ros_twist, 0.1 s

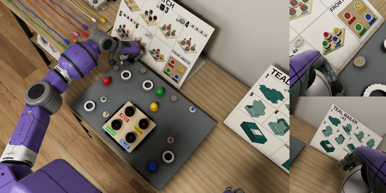R 500 -180 269, 0 0 -100, 100 0 0, 96, tips 15 -12 123, 21 106 124, 4 106 125, -13 107 122. L 689 432 26, 0 0 -100, -98 21 0, 15, tips 17 -25 106, 18 -67 108, 6 -44 74, -10 -40 66. Base. Camera 350 -79 987, 26 33 -91, 77 -63 0

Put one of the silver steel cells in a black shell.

right_twist: {linear: {x: 0.000, y: 0.000, z: 0.000}, angular: {x: 0.00, y: 0.00, z: 0.00}}
right_gripper: {position: 0.096}
right_thumb: {thumb_x: 0.000, thumb_y: 0.000, thumb_z: 0.000}
right_index: {index_x: 0.000, index_y: 0.000, index_z: 0.000}
right_middle: {middle_x: 0.000, middle_y: 0.000, middle_z: 0.000}
right_ring: {ring_x: 0.000, ring_y: 0.000, ring_z: 0.000}
left_twist: {linear: {x: 0.000, y: 0.001, z: -0.010}, angular: {x: 0.00, y: 0.00, z: 0.00}}
left_gripper: {position: 0.011}
left_thumb: {thumb_x: 0.000, thumb_y: -0.010, thumb_z: 0.000}
left_index: {index_x: 0.001, index_y: 0.014, index_z: 0.001}
left_middle: {middle_x: 0.000, middle_y: 0.000, middle_z: 0.000}
left_ring: {ring_x: 0.000, ring_y: 0.000, ring_z: 0.000}
cmd_vel: {linear: {x: 0.000, y: 0.000}, angular: {z: 0.00}}
